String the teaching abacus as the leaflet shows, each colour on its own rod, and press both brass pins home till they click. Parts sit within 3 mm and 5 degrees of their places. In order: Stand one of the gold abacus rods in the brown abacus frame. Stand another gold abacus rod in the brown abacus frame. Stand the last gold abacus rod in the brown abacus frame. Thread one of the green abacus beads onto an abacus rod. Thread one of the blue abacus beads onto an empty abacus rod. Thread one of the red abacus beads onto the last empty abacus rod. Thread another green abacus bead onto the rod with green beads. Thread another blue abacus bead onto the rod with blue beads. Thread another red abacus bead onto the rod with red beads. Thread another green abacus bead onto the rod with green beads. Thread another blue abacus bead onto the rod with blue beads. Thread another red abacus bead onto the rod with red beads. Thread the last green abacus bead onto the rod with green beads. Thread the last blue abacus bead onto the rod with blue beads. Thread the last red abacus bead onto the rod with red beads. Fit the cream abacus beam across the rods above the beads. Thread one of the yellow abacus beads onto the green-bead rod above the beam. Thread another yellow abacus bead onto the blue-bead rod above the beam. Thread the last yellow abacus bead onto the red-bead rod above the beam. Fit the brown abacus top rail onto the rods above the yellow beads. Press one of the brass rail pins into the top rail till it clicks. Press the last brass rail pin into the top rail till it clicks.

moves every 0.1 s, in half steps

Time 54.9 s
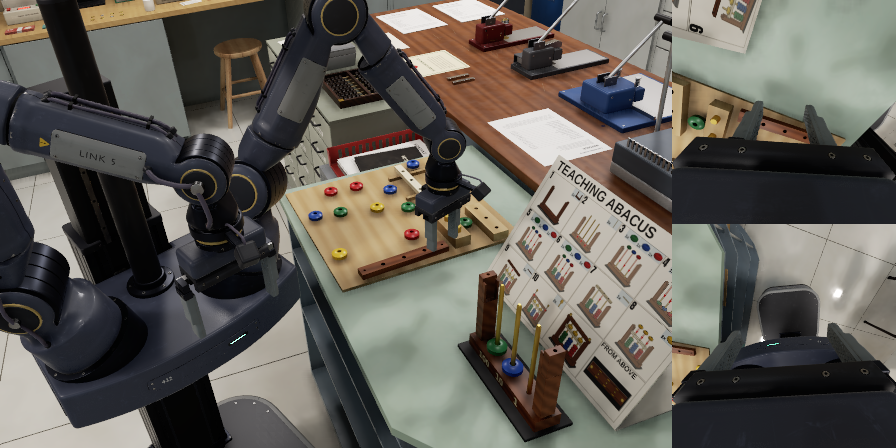C535 R453647410500600500422500437110e381558409 L539693505500600500423500436052e494569498

L470538598502488498500
L470534598500488498500
L469530604500488500500
L469526600500488500500
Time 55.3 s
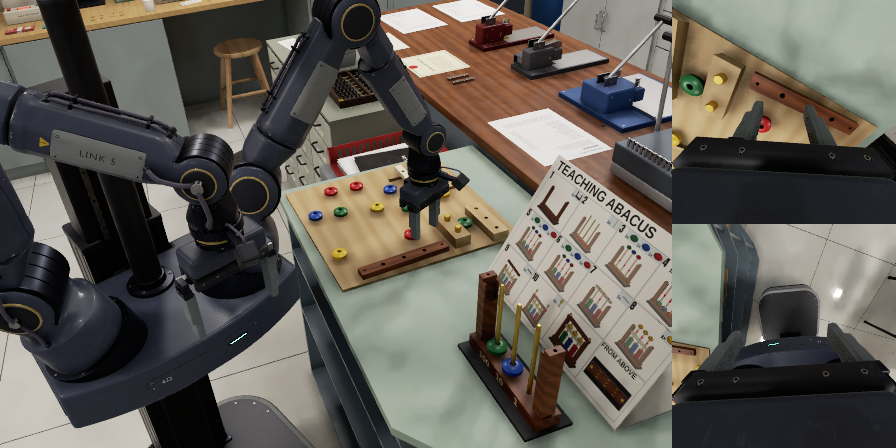C535 R453647410500600500422500437110e381558409 L533701527500600500429500430052e499574505

L470522594500490500500
L474516583502492500500
L482516558
L489518529500498498500
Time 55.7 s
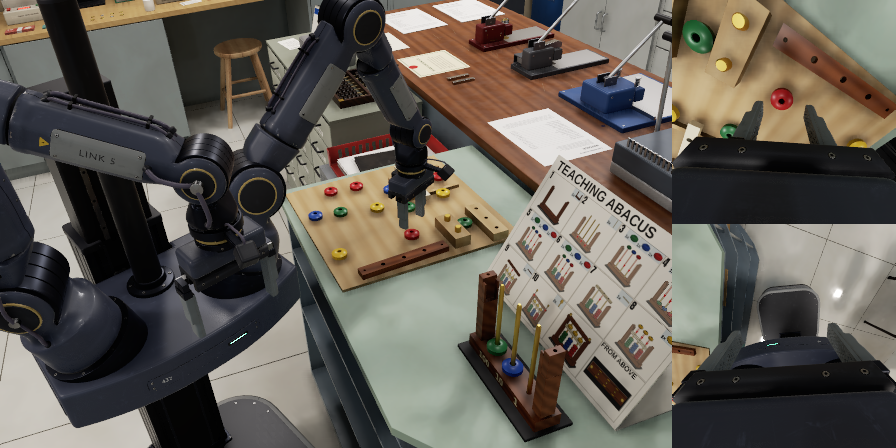C535 R453647410500600500422500437110e381558409 L528705541500600500432500426052e501578514

L496510510
L497502504
hold
hold
L498518498
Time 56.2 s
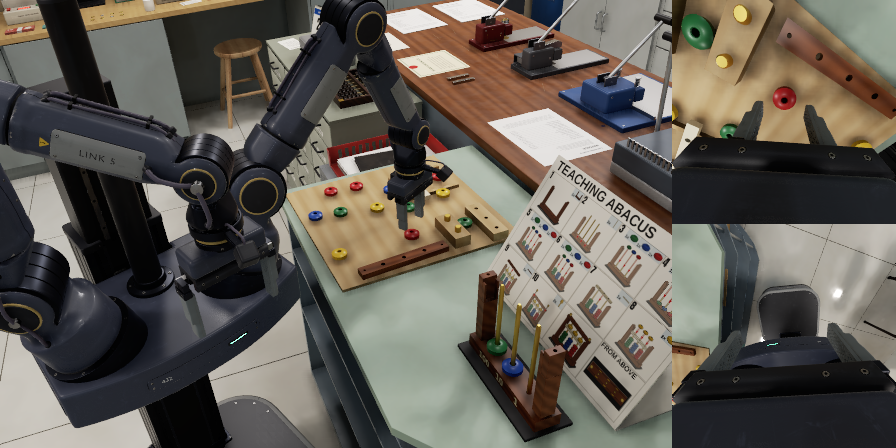C535 R453647410500600500422500437110e381558409 L528706543500600500433500426052e502579515

L498540498
L498544500
L498536500500500500460
L498520500500500500460
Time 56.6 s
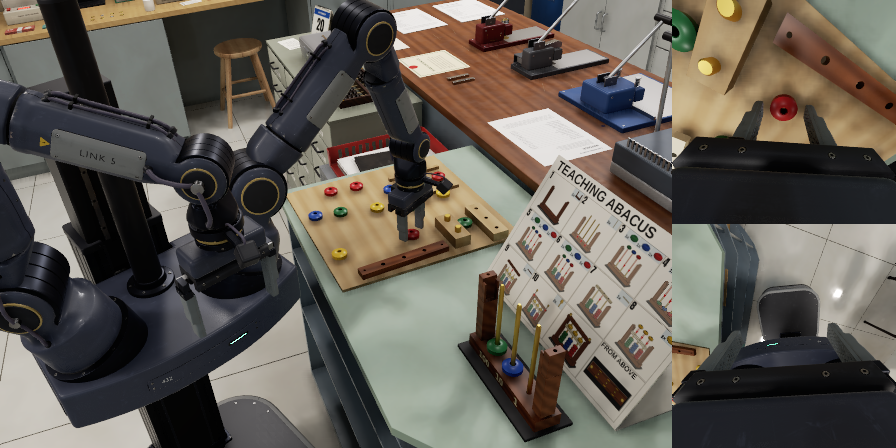C535 R453647410500600500422500437110e381558409 L528715542500600500433500426052e506585518

L498508502500500500460
hold
L498498500500500500460
hold
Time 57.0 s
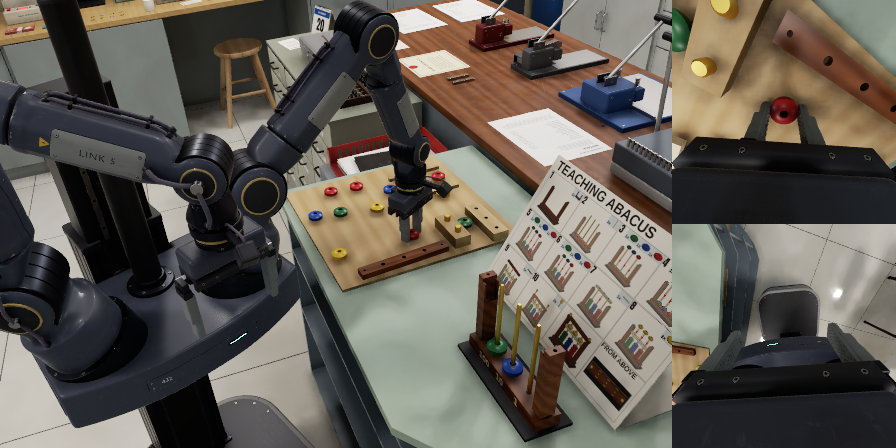C535 R453647410500600500422500437110e381558409 L528716542500600500433500426034e507586519

hold
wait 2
L500484498
L505468493
L518456477500502500500e492474464
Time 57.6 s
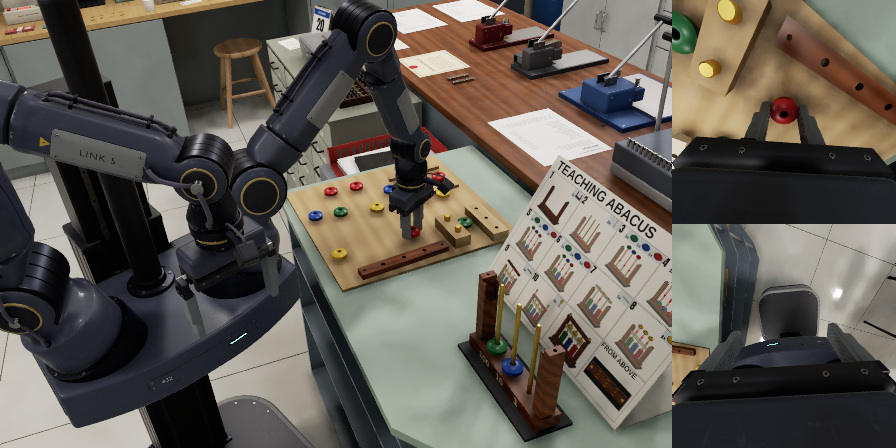C535 R453647410500600500422500437110e381558409 L529713542500600500433500426034e506584517

L535452459500506500500
L548448441500508500500
L552446429500510500500
L553444422500512500500
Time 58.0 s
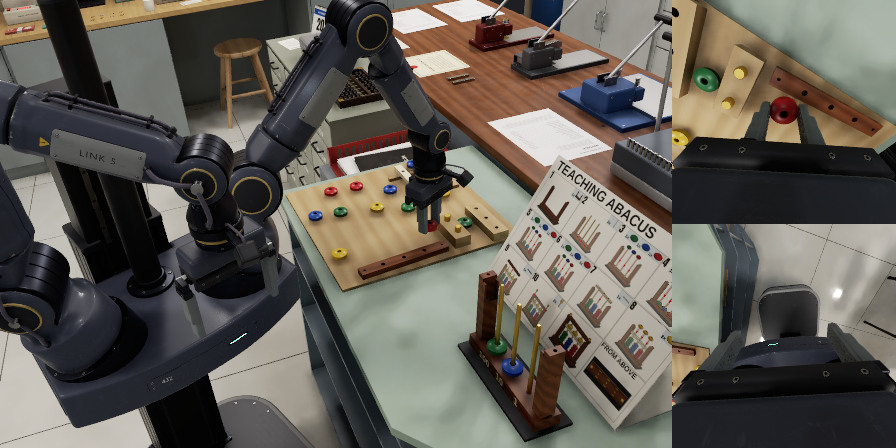C535 R453647410500600500422500437110e381558409 L538702530500600500429500430034e503577506

L552446417500512500500
L550448415500512500500
L544452414500512500500
L541454409498512500500
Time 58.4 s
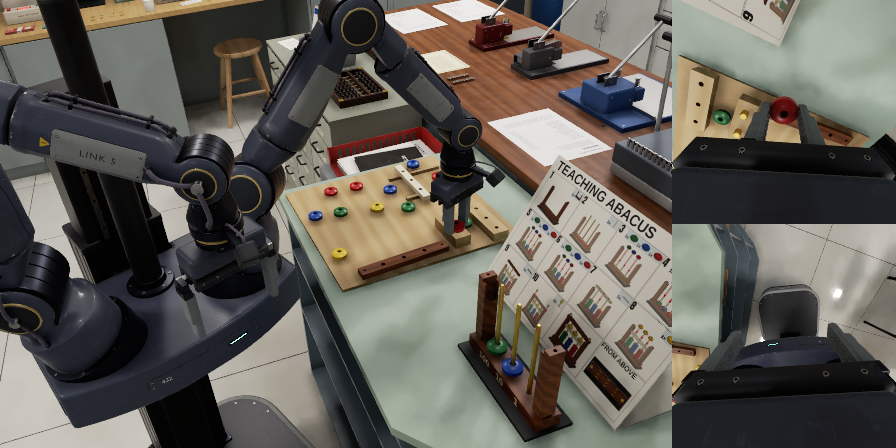C535 R453647410500600500422500437110e381558409 L549692514500600501423500436034e500573498

L539456407498512500500
L536456405500512500500
L532458402500512500500
L528462403500514500500
